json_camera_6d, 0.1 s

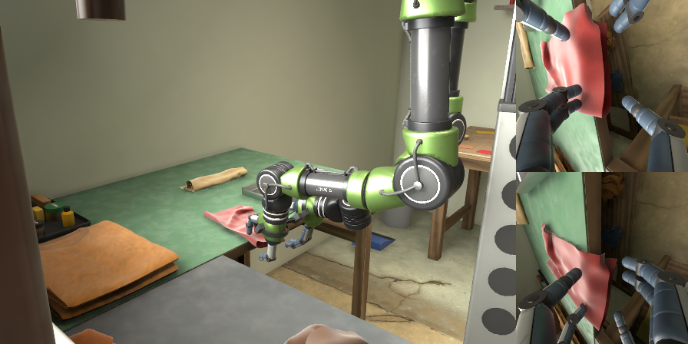R 72 165 1261, -57 56 60, 59 79 -17, 57, tips 0 -38 145, 12 37 146, -12 37 147. L 1 187 1189, -30 48 82, 32 86 -39, 57, tips 0 38 145, 12 -37 146, -12 -36 147. Base. Camera 534, -1 -95 -30
{"right": {"position": [0.072, 0.165, 1.261], "rotation": [0.566, -0.255, 0.784, 0.593, 0.787, -0.172], "gripper": 0.057, "thumb": [0.000, -0.038, 0.145], "index": [0.012, 0.037, 0.146], "middle": [-0.012, 0.037, 0.147]}, "left": {"position": [0.001, 0.187, 1.189], "rotation": [0.901, -0.144, 0.410, 0.316, 0.864, -0.392], "gripper": 0.057, "thumb": [0.000, 0.038, 0.145], "index": [0.012, -0.037, 0.146], "middle": [-0.012, -0.036, 0.147]}, "base": [0.000, 0.000, 0.000]}

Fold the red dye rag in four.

{"right": {"position": [0.070, 0.172, 1.264], "rotation": [0.565, -0.255, 0.784, 0.593, 0.786, -0.172], "gripper": 0.058, "thumb": [0.000, -0.038, 0.145], "index": [0.012, 0.037, 0.146], "middle": [-0.012, 0.037, 0.147]}, "left": {"position": [-0.001, 0.194, 1.193], "rotation": [0.901, -0.144, 0.409, 0.316, 0.864, -0.392], "gripper": 0.058, "thumb": [0.000, 0.038, 0.145], "index": [0.012, -0.037, 0.147], "middle": [-0.012, -0.037, 0.147]}, "base": [0.000, 0.000, 0.000]}
